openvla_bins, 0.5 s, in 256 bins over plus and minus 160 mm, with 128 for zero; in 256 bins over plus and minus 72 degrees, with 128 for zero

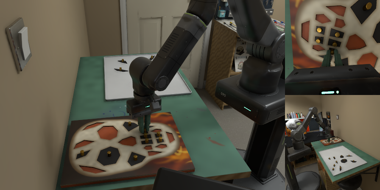R 6 118 859, 0 86 51, -89 23 -39, 10. Base. Camera 571, 0 -86 -51

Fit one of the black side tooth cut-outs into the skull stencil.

127 128 128 128 128 128 59 128 128 128
